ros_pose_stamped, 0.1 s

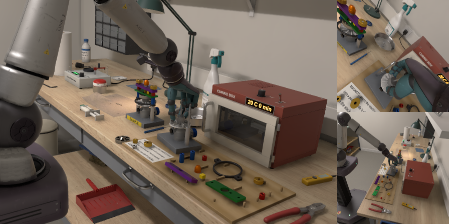R 573 110 108, 0 0 -100, 97 26 0, 36, tips 14 20 124, 24 70 125, 6 72 125, -10 41 64, -22 40 58. Base. Camera -97 -702 456, 58 75 -31, 80 -59 7
pose: {position: {x: 0.5725, y: 0.1099, z: 0.1076}, orientation: {x: -0.610, y: -0.792, z: -0.001, w: 0.001}}
gripper: {position: 0.0365}
thumb: {thumb_x: 0.0139, thumb_y: 0.0198, thumb_z: 0.1242}
index: {index_x: 0.0240, index_y: 0.0703, index_z: 0.1252}
middle: {middle_x: 0.0065, middle_y: 0.0722, middle_z: 0.1253}
ring: {ring_x: -0.0098, ring_y: 0.0411, ring_z: 0.0636}
little: {little_x: -0.0217, little_y: 0.0397, little_z: 0.0583}
base: {forward: 0.0000, left: 0.0000, turn_left: 0.000}

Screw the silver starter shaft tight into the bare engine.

pose: {position: {x: 0.5731, y: 0.1059, z: 0.1068}, orientation: {x: -0.584, y: -0.812, z: 0.000, w: 0.001}}
gripper: {position: 0.0332}
thumb: {thumb_x: 0.0144, thumb_y: 0.0219, thumb_z: 0.1242}
index: {index_x: 0.0240, index_y: 0.0703, index_z: 0.1254}
middle: {middle_x: 0.0064, middle_y: 0.0712, middle_z: 0.1254}
ring: {ring_x: -0.0098, ring_y: 0.0411, ring_z: 0.0646}
little: {little_x: -0.0214, little_y: 0.0398, little_z: 0.0586}
base: {forward: 0.0000, left: 0.0001, turn_left: 0.000}
